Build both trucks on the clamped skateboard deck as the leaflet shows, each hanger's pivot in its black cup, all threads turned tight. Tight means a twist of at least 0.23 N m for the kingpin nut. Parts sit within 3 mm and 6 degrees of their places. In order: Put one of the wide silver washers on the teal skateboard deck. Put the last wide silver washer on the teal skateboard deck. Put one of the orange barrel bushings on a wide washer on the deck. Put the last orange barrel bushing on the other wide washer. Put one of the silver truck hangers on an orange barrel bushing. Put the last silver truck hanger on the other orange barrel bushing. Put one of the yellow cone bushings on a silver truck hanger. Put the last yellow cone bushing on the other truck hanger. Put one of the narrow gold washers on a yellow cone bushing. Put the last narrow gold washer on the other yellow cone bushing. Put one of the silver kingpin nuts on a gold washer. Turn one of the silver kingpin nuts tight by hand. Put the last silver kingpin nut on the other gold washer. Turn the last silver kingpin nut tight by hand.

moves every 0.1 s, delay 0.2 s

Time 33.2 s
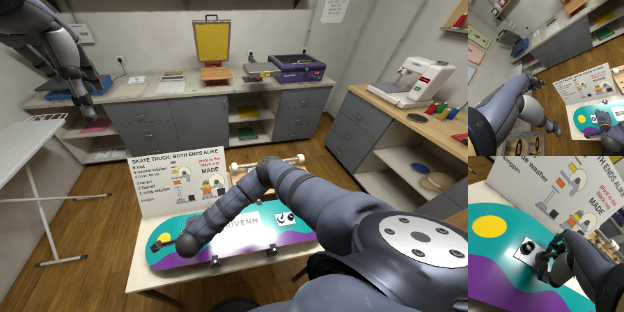C545 R461677318504600500482500598012t517528607i518564607m507544564r490542557l478541552e527595330 L441532317500600500546500411096t515512623i521394624m504394625r487393622l472396602e392507246

Rt499495500i499505500
Rt499492500i499509500m500499505r500500503l500500502
Rm500500506r500499504l500500503
Rm500500506r500499503l501498505
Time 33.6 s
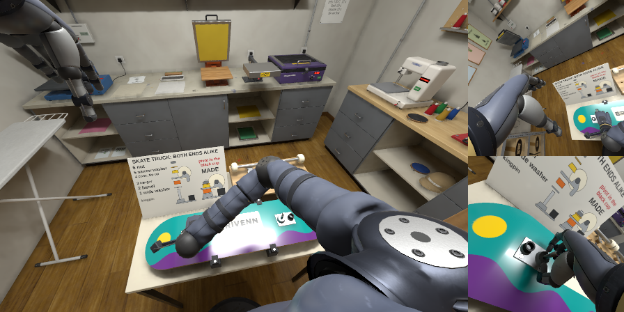C545 R461677318504600500482500598019t516523607i517569607m507544564r490542557l478541552e527595330 L441532317500600500546500411096t515512623i521394624m504394625r487393622l472396602e392507246

Rt500499499m500500505r500497504l500499503
R500498500m500500506r500498504
R500489500m499501507l500500502
R501477501m499501506
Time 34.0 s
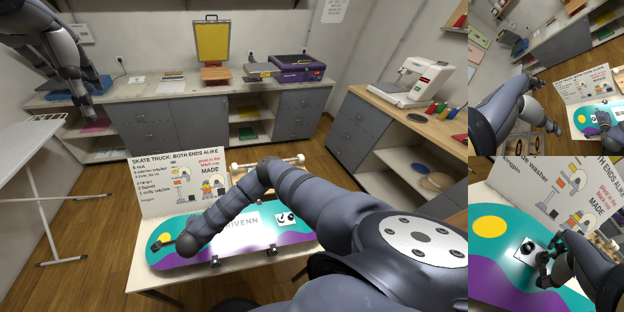C545 R462677318504600500482500598027t516518607i517575607m506544572r490540562l478540557e527595330 L441532317500600500546500411096t515512623i521394624m504394625r487393622l472396602e392507246

R505466506m500500501r500501502e508480512
R513463514m500499497e516474516
R525477530l501499501e532477516
R536495543501500500500e546482514
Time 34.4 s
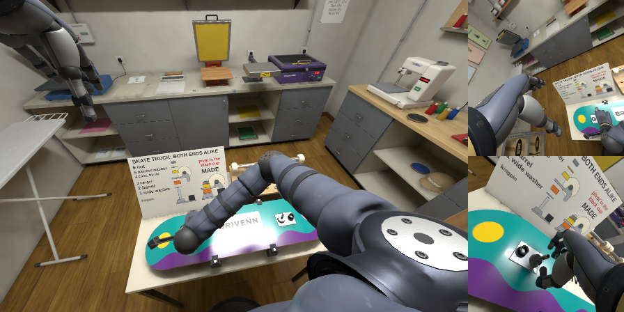C545 R463666320503600501482500598027t516518606i517575607m506544578r490540565l478540558e532587335 L441532317500600500546500411096t515512623i521394624m504394625r487393622l472396602e392507246

R542502550501500501500e551483510
R542503551e552482506
R542503550501500501500e549483502
R542502549501500501500e546485498
